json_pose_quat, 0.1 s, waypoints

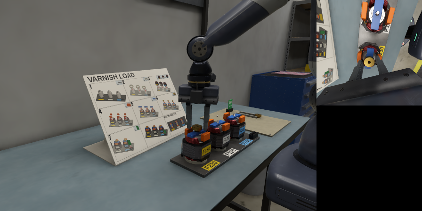R 365 180 115, 0 0 -100, -90 -44 0, 38. Base. Camera 8 691 331, 70 -67 -25, -70 -72 0
{"arm": {"position": [0.365, 0.180, 0.115], "rotation": [0.002, 0.849, -0.529, 0.001], "gripper": 0.038}, "base": [0.000, 0.000, 0.000]}

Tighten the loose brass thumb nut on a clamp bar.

{"arm": {"rotation": [0.002, 0.977, -0.214, 0.001]}}
